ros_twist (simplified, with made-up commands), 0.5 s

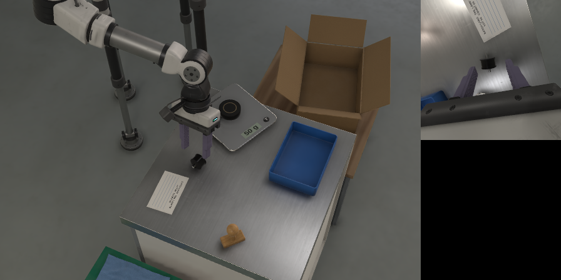R 787 10 784, 29 -12 -95, -74 -65 -14, 55. Camera 1574 -99 1885, -58 11 -80, 23 97 -4

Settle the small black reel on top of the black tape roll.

twist: {linear: {x: 0.022, y: 0.003, z: -0.058}, angular: {x: 0.03, y: -0.02, z: -0.11}}
gripper: {position: 0.031}
